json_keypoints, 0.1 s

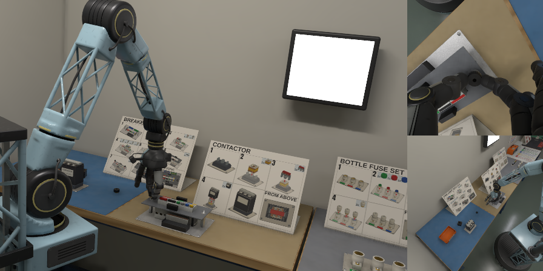R 566 95 91, 1 -1 -100, 36 93 0, 18, tips 0 -23 175, 30 98 175, 0 18 177, -30 98 175. Base. Camera -431 -973 680, 74 63 -23, 66 -74 11
{"arm": {"points": [564.7, 95.8, 211.1, 559.0, 77.6, 91.1, 572.6, 112.7, 91.0], "thumb": [0.0, -22.8, 174.8], "index": [30.3, 98.1, 175.5], "middle": [0.0, 18.2, 176.6], "ring": [-30.3, 98.0, 175.5]}, "base": [0.0, 0.0, 0.000]}

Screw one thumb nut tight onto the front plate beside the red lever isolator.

{"arm": {"points": [564.8, 95.9, 205.9, 561.7, 84.5, 85.9, 570.0, 106.1, 85.9], "thumb": [0.0, 11.4, 157.7], "middle": [0.0, -28.8, 146.8], "ring": [-30.3, 97.9, 175.6]}, "base": [-0.1, 0.0, 0.000]}
